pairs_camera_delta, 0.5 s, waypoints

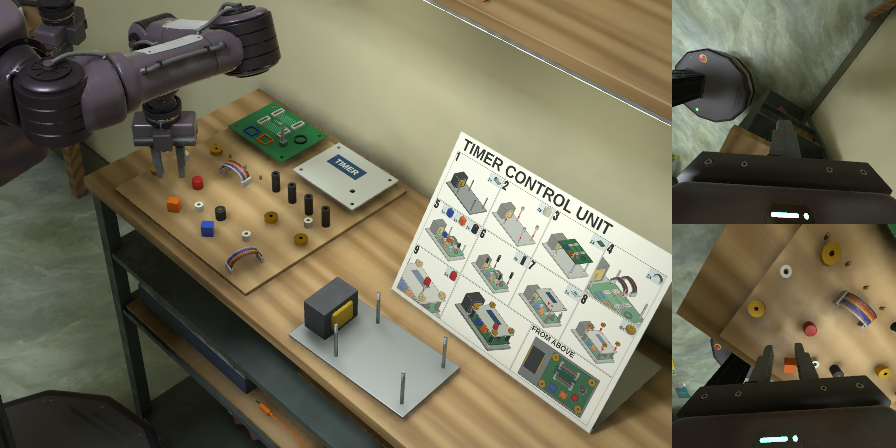R -308 -100 1986, 1 75 66, 100 -1 0, 30. L -526 -300 2101, 1 75 66, 35 -62 70, 0. Base. Camera 1307, 0 -75 -66

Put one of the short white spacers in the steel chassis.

R: position x=+34 y=+2 z=-40 | L: position x=+0 y=+0 z=+0 rotation rx=+0.1 ry=+0.0 rz=+0.0 grip=+1 | base forward=+0 left=+0 turn_left=+0.0
